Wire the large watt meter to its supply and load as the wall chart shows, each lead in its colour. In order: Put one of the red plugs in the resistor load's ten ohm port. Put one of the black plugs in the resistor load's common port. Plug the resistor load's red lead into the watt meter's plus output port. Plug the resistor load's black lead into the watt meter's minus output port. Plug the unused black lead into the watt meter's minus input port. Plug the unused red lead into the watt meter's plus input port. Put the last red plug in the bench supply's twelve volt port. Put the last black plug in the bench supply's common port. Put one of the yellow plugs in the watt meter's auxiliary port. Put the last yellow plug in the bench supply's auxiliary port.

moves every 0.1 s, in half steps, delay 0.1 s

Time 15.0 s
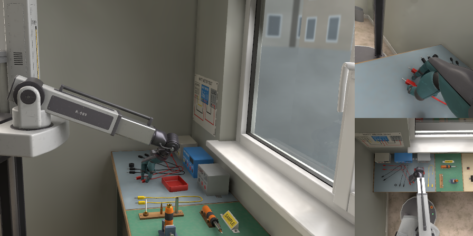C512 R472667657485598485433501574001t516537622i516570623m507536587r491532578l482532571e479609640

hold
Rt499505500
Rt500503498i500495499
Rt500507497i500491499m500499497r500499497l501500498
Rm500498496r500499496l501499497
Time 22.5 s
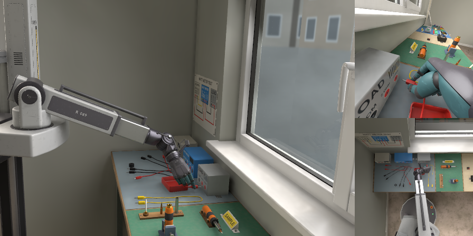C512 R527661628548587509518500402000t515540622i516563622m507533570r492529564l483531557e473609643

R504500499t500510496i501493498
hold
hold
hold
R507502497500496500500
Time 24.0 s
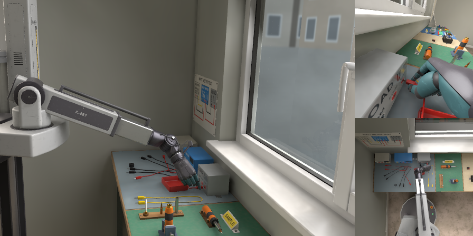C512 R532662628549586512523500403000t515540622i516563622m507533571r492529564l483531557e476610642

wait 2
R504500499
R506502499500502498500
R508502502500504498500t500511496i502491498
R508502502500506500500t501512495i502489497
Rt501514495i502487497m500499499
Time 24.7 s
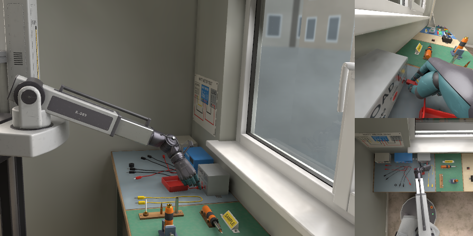C512 R532662629550586511521500402000t514541622i516563622m507533571r492529564l483531557e476611643

Rt502515494i502485496
R504500499t503517493i503483495
Rt503518492i503481495
Rt504522490i503477493
R502502500500502500500t507536477i506462482m500500501r499501500l501500502
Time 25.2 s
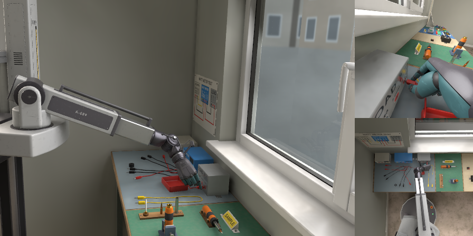C512 R533662629550586510520500402000t513542622i517563622m507533571r492529564l483531557e477611644

R504502501t511547462i511451469
R503502503500504500500t510544466i510455473m500500499r499500499l500500501
R503500503502506500500t511546462i511450468
R507502506502514500500t511544465i512449467l501500499
R509502506500522500500t511542467i512447466r500500498
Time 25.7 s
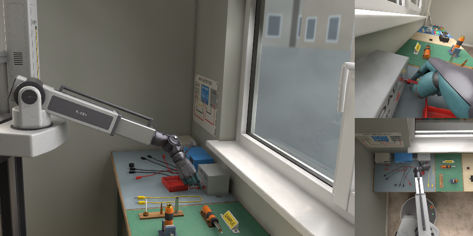C512 R533662629550586508516500401000t513545620i516565623m507533571r492529565l482531558e479611645

R511502507500528500500i512446465
R513504507500532500500
R515504506500526500500t512539469
R515504506500518500500
R517502506
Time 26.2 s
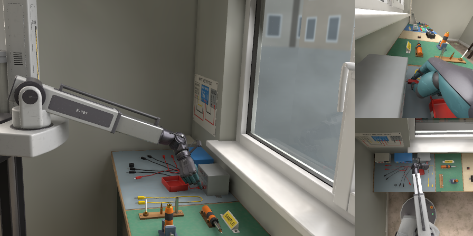C512 R535662630550586495491500400000t510548619i516566623m507533571r492529564l483531557e487612653

R519502509t515537471
R517504508
R516504510t515536472i513443464
R518502510t515538468i512445467
R518502510
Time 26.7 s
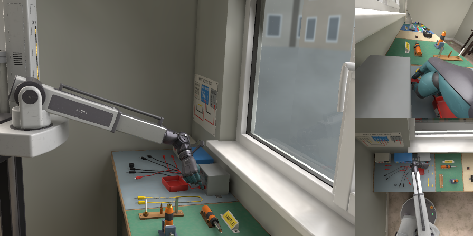C512 R536662631550586493486499401000t509550617i515569623m506533571r492529564l483531557e490612655

R517502506
R514502501t515535471
hold
R512502503
R508502502
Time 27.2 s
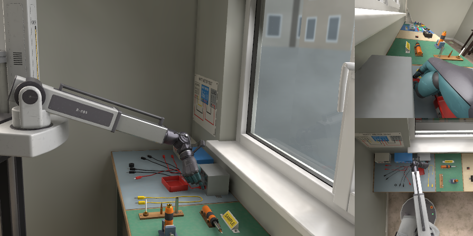C512 R537662632550586493486500401000t507552616i515570623m506533571r492529564l483531557e491612655

R504502499500494500500
hold
hold
Rt512530478i509452478
Rt505513494i503480496r500500499l501500500
Rt500499500i500501500m500500501r500500499l499500500
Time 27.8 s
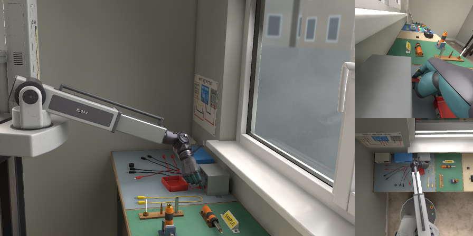C512 R537662632550586493488499401000t508552616i515570623m506533571r492529564l483531557e490612655

Rm500501500r499500500l500500501
Ri499501500m500500499r500500501l500500501
R502500499t500501499i500501500m500500499r500500501l501500500
Rt499499499i500501500r500500499
Rt499497499i500503500r500500499
hold
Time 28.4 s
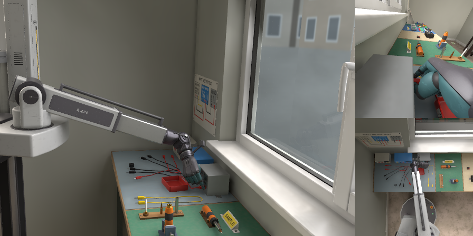C512 R538662632550586494489499401000t509548617i516573623m505533571r492529564l482530557e490612655

Rt502494502m501500504r500500503l500500504
Rt504489504m501501506l500501508
Rt505485504i500499500m501502511r499501509l500500506
Rt505485504m500501506l501500506
Rt506484504i500498500m500501503r499501506l501500505
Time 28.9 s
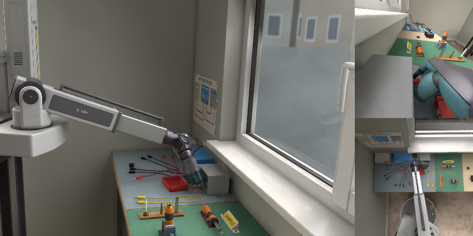C512 R537662631550586494489499401001t510539619i515575623m507534578r492529571l482531563e490612655

Rt507485504i500497500m500501503
R504502501502498499500t507484504r500501502
R501500496502484499500t508484504i499497500l500501502
R496500489500470500500t509483504i499497500m500501502
R491500486500462500500t510485503i500497500m500500502
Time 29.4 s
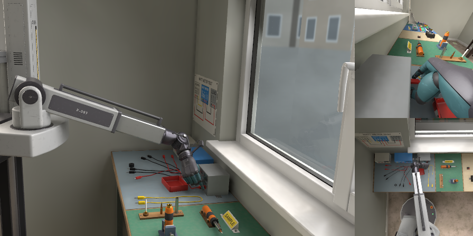C512 R536662631550586497494500400007t510532620i515572623m507535582r492530576l483531567e488612653

R485498484500460500500i500497500l500501501
R481498483500470500500t505495501
R480500487500484500500t498505499m500500501r500500501l500501502
R487500493500492500500t495509499m500501502
hold
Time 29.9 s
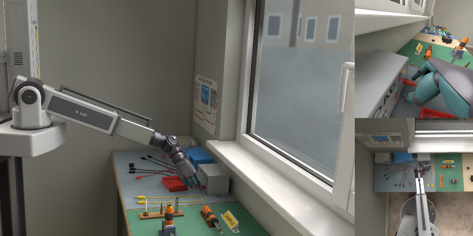C512 R532662628549586511522499403019t519518623i515568623m507535584r492531576l482532568e476611642

Rt498505499l500500502
Rm500500501
hold
Rr500501500
R500498498t500499500i500501500
R493484496
R481470495502498500500
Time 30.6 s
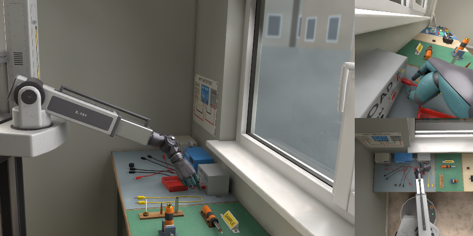C512 R531661628549586511524499403011t515527622i515569623m507536586r492532578l482532570e475609642

R469460501502484500500
R461460509502468500500
R460472521504452501500
R464486531503440503500
R467496533503438503500
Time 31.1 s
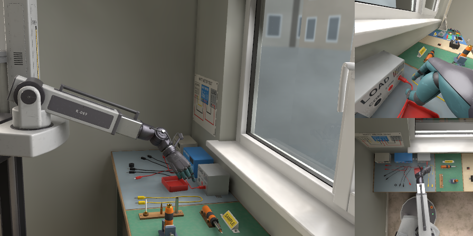C512 R523652631545586524545501411012t515526622i515569623m507536587r492532578l482532570e463602636

R472500532505442503500
R474502531503448503500
R479502526501454502500
R482502524502458500500
R482500523504460501500
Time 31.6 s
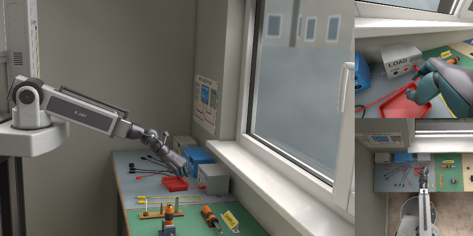C512 R514652641525587544583504445012t515526622i515569623m507536587r492532578l482532570e454600627

R480502522503460503500
R478502524501460502500
R475500527501456502500
R472500532501450502500
R464498539502442500500
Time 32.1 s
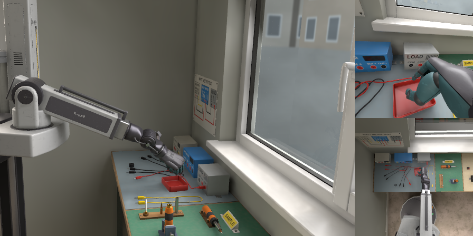C512 R506652649503586550599506485012t515526622i515569623m507536587r492532578l482532570e454599621

R459498542504438501500
R455496543504436501500
R453496544504434501500
R450496546504434501500
R448496545504434501500
